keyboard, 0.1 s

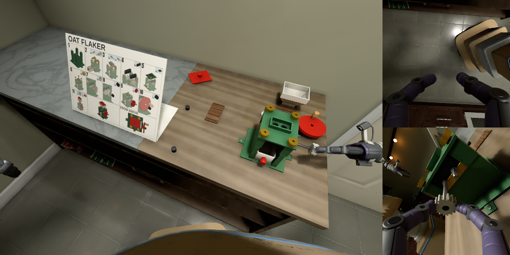R 381 466 262, -98 15 14, 20 86 46, 25, tips 0 -22 145, 0 20 146. L -363 316 137, 0 100 0, 95 0 -30, 30, tips 0 24 146, 0 -23 146. Base. Camera 571, 0 80 60, 100 0 0

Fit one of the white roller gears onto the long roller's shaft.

R> a2 r1 x15 L> x1
